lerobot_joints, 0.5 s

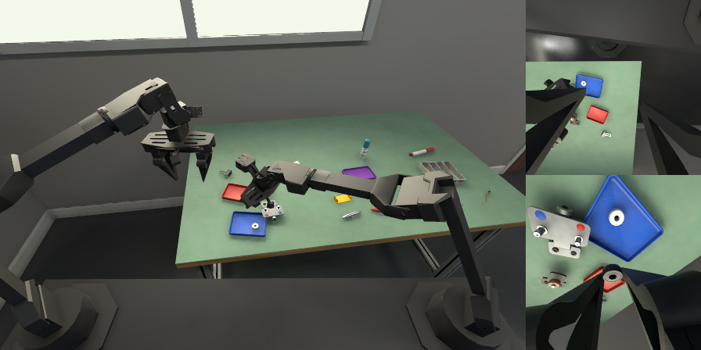R joints 57 37 68 -5 49 11, 405 29 103, 29 33 -90, -74 67 0, 23. L joints 49 5 73 4 101 42, 300 171 315, -4 -6 -100, 13 99 -7, 66. Camera -124 0 712, 73 0 -68, 0 -100 0
{"right_j1.pos": 56.5, "right_j2.pos": 36.9, "right_j3.pos": 68.1, "right_j4.pos": -4.6, "right_j5.pos": 49.2, "right_j6.pos": 10.6, "right_grip.pos": 34, "left_j1.pos": 49.1, "left_j2.pos": 4.9, "left_j3.pos": 72.6, "left_j4.pos": 4.2, "left_j5.pos": 101.1, "left_j6.pos": 42.1, "left_grip.pos": 100}

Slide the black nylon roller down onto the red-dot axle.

{"right_j1.pos": 53.7, "right_j2.pos": 33.4, "right_j3.pos": 78.3, "right_j4.pos": -5.7, "right_j5.pos": 42.8, "right_j6.pos": 12.1, "right_grip.pos": 28, "left_j1.pos": 49.1, "left_j2.pos": 4.9, "left_j3.pos": 72.6, "left_j4.pos": 4.2, "left_j5.pos": 101.1, "left_j6.pos": 42.1, "left_grip.pos": 100}
